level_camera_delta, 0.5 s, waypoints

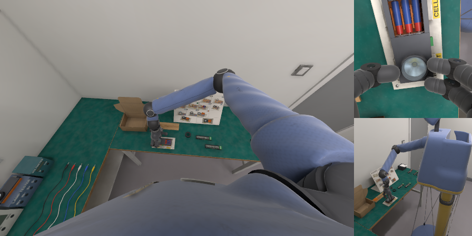R -149 891 399, 0 100 0, -29 0 -96, 35, tips 0 -29 158, 15 28 161, -15 27 160. Base. Head -5 55. Camera 934, 0 82 57, 100 0 0

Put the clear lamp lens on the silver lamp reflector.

R501501500499567499499i500500500m500500500 B500500500
